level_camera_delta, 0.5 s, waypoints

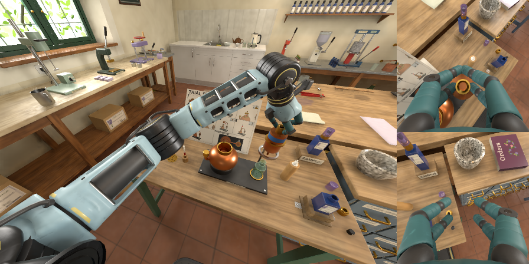R 624 360 149, 33 82 46, 81 0 -58, 39, tips 19 -28 131, 19 28 131, -19 28 131, -19 -28 131. L 290 274 349, 54 82 19, 34 -1 -94, 0, tips 19 3 130, 19 -6 131, -19 -18 130, -19 18 130. Base. Head 16 41. Camera 588, 0 66 75, 100 0 0

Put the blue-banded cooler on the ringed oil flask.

R500500500500500500501t500500500i500500500m500500500r500500500 L497516498500500500500t500481488i500529479m500529485r500471485 B500500500 E500500
